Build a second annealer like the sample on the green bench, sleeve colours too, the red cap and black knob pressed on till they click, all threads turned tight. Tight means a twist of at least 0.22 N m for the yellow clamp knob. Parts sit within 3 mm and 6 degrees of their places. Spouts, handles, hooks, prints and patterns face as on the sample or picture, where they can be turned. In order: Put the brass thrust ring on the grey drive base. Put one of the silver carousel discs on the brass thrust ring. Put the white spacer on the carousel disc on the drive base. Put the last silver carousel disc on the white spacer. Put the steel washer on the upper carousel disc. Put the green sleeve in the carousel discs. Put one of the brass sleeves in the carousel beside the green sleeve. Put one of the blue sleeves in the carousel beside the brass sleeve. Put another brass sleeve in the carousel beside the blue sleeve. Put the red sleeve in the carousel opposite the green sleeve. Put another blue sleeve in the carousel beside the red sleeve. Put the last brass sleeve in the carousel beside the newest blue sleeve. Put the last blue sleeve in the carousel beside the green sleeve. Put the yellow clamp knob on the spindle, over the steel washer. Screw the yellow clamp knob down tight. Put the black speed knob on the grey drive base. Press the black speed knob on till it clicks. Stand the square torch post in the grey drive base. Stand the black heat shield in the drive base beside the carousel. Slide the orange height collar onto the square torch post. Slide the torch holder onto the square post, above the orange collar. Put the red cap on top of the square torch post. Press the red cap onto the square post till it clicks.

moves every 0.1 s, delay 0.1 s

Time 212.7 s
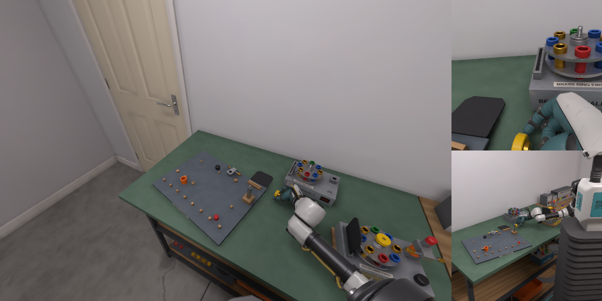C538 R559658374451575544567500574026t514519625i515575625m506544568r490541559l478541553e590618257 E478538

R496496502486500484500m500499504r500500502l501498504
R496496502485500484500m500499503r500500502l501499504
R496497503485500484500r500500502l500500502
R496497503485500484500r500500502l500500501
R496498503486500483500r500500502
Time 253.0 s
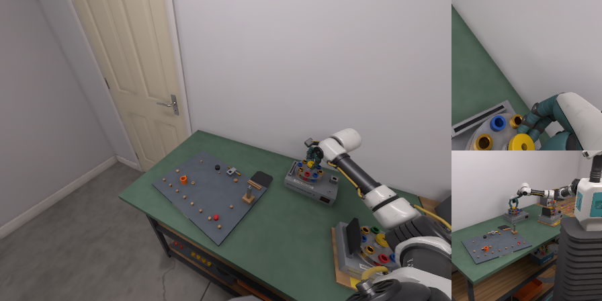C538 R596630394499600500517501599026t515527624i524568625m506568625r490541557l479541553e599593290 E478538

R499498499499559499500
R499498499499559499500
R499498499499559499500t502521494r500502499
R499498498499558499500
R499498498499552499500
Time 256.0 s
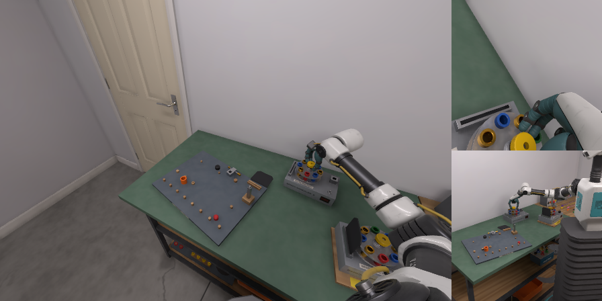C538 R595631394501600499491501600041t515519624i524574625m506575625r490541566l479540559e602589289 E478538

R501498500501459500500t500505500i500495500m500495500
R499498500501462500500
R499498499501465500500t500505500i500495500m500495500
R499498499500467500500t500504500i500495500m500495500
R498498498500474500500t500504500i500495500m500495500
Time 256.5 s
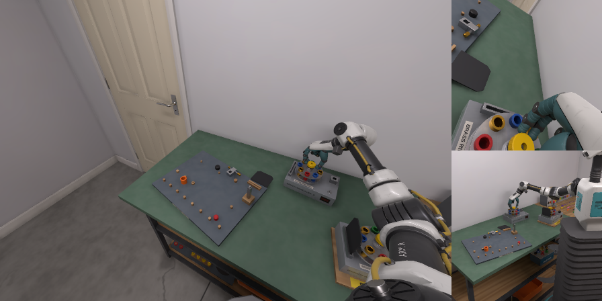C538 R596630394500600500434500575032t515523624i524570625m506570625r490540566l479539560e595587300 E478538

R497498497500485500500t499504500i499500500m501500500
R499498497500500499500t500506499i499498499m500499499
R500498497500511499500t501515496i499495498m500495498r500500498l500500498
R500498498500522500500t502521493i499490497m500490496r500500497
R500498498500532500500t502521493i499489497l501500497
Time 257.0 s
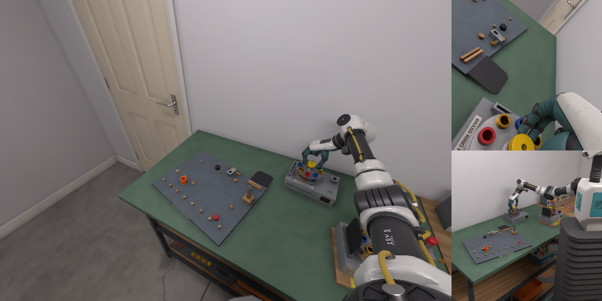C538 R596630394500600500422500563028t515525624i523568625m506568625r490540565l479539559e589585306 E478538

R499498498500538500500m500489496r500500497
R499498498500541500500t502520494r500500497l501501497
R498498498501541500500r500500497
R498498498501542500500r500500497l500500498
R498498498500544500500t503520494r500500497l500500498
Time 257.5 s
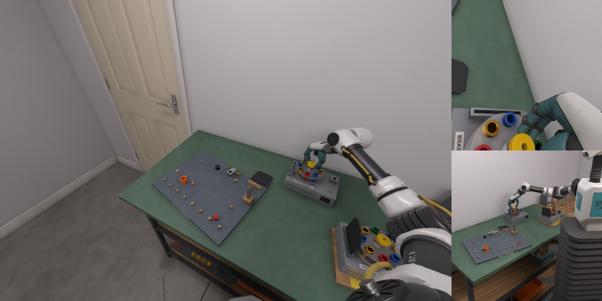C538 R596631394500600499469501595026t515526624i524568625m507568625r490540561l479540555e601587291 E478538

R499498499500547500500
R499498499500551500500
R499498499500555500500m499489496r500501498l500501498
R499498499499558500500
R499498499499560500500
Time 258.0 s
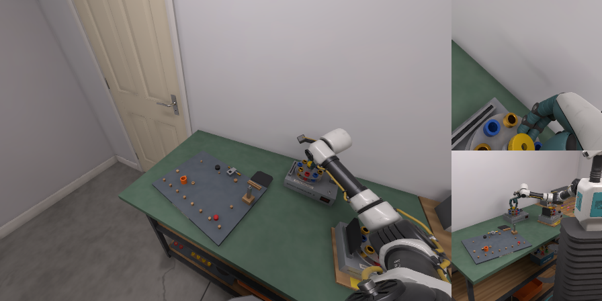C538 R596631394499600501543500590027t515526624i524568625m507568625r491540558l479540552e593599292 E478538

R499498499499560499500r499501499l500501499
R499498499499559499500
R499497498498555499500
R499497498499548500500m500491497r500502500
R499497498499542500500
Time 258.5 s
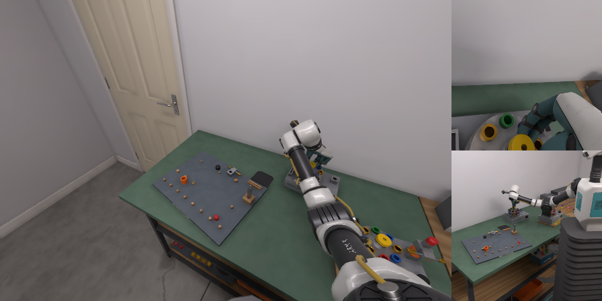C538 R597631394499600501598500518026t516526624i524567625m506567625r490542556l478541551e565603311 E478538

R499497498499532500500t501512497i499495499m500495498r500501500
R499497498499518500500t501501500i500499500m500499500r500499500
Rt500498500i500502500m500502500
Rt501496500i500504500m500504500
R498498498500496500500t501496500i500506500m500506500r500499502l500499501
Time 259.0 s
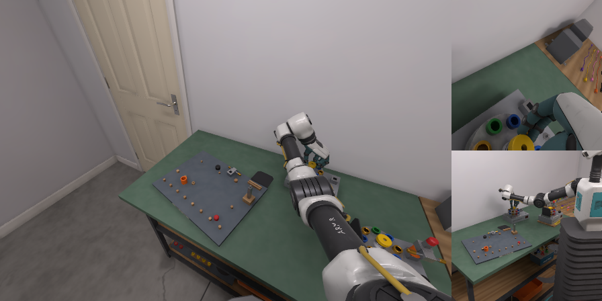C538 R597631394499600500597500475029t515524624i524567625m506568625r490542556l478541551e555592321 E478538

R498498498500489500500t500496500m500505500r500497503l500498505
R499498498500479500500t500498500r500499506l500499504
R500498498500466500500t499499500i500501500r500499504
R500498498500457500500r500499503l501499504
R500498498501449500500r500500502l501499504
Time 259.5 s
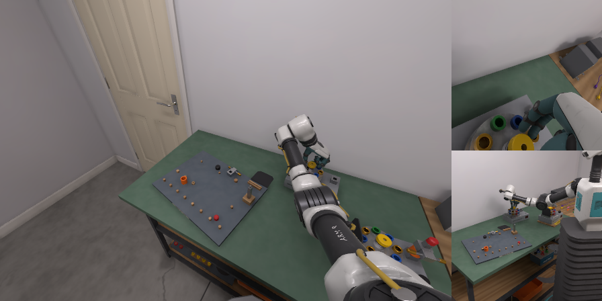C538 R596630394499600500600501499040t515519624i524574625m506574625r490540561l478540555e559599315 E478538

R499497498501445500500r500500502l501499504
R499498498501443500500r500500502
R499498498500442500500r500500502l500500501
R499498499500442501500
R499497499500443501500r500501501
